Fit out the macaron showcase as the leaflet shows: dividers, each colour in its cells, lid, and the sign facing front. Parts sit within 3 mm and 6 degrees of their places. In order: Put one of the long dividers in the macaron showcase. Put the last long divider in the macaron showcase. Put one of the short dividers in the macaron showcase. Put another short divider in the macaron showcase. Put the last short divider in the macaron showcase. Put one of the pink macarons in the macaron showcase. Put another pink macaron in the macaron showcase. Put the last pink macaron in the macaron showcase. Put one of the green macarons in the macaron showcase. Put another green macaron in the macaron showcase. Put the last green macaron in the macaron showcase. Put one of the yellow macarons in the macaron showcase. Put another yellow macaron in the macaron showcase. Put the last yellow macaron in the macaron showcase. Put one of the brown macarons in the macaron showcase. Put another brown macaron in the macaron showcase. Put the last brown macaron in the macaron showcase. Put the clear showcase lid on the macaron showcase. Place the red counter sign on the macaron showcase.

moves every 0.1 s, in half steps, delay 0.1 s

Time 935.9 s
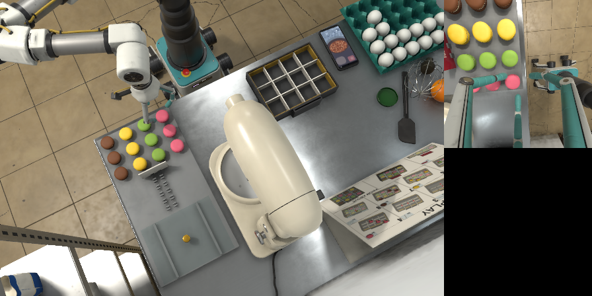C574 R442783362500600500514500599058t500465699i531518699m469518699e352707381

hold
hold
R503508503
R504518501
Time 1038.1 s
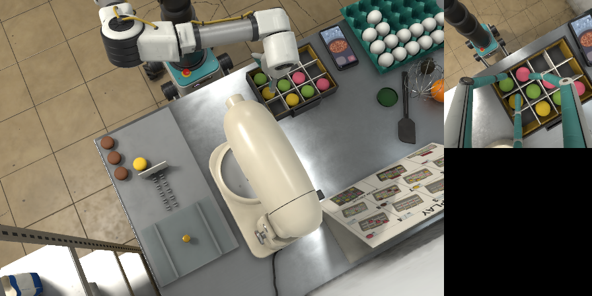C574 R533778391502595531584516448056t500465699i529517699m470517699e440697372

R476464494500496500500
R451466485497490500500
R427476476496482499500
R407484465496474496500e420494480
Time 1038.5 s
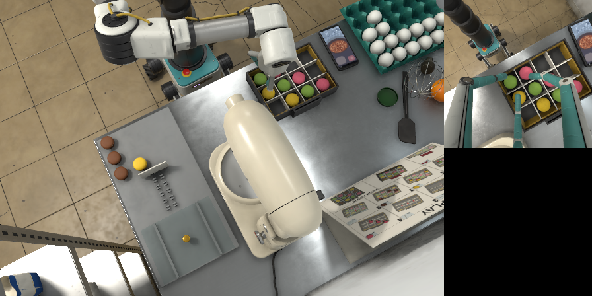C574 R529773389501595531585515450056t500465699i530517699m470517699e436693372

R394490462496466496500
R387494460494460497500
R387498460494458497500
R392498463496458496500e408514488
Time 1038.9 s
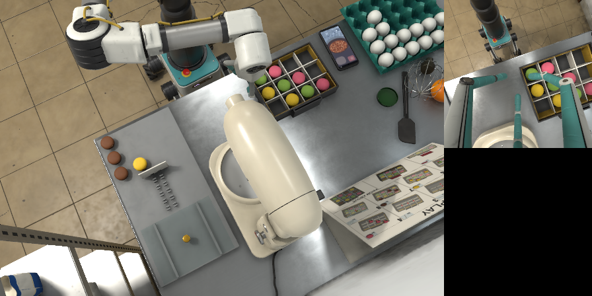C574 R511771382498596528594511466056t500465699i530517699m470517699e420693368

R397498464496456496500e415514492
R401498466496456496500e416514496
R404498463496456496500e416518499
R409498457497458494500e421522500
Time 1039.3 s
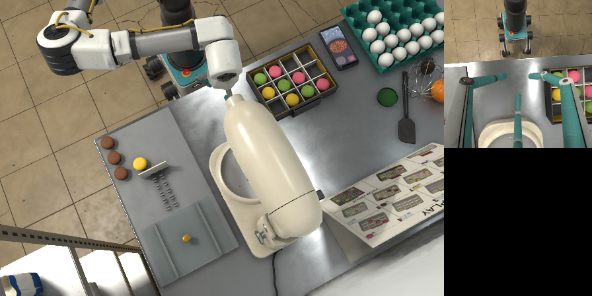C574 R491771375495597524599507492056t500465699i530517699m470517699e404695367

R415496451497458494500e428524501
R420496445497458494500e435526502
R423498442497456494500e438524505
R423500439497456494500e442524506
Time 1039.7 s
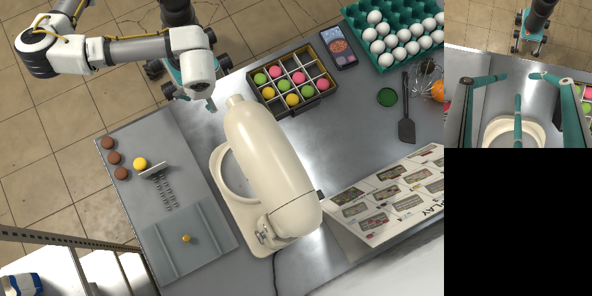C574 R476771366493598520598503518056t500465699i530517699m470517699e390699367

R424498438497456494500
R423498436498458493500
R422496434500458494500
R421498432500458494500
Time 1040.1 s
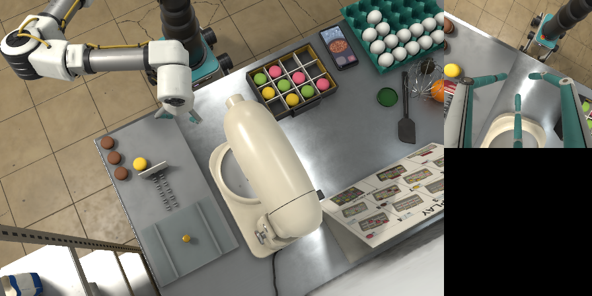C574 R462771354492598517590499543056t500465699i530517699m470517699e380703369

R418496430500456494500e452522513
R412498427500456494500e455520513
R409498424501458493500e457518514
R409502424501460496500e462518514
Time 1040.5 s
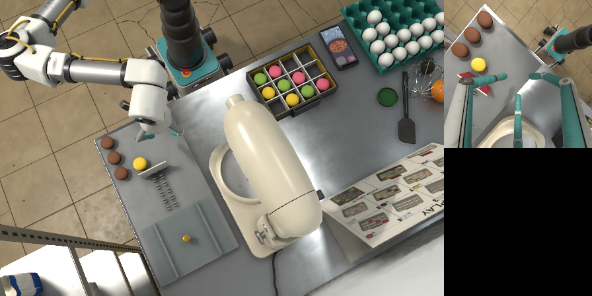C574 R447771341492598516576495565056t500465699i530517699m470517699e371707371

R415506430501464496500
R430518440500472497500
R447528457500478497500
R468536476
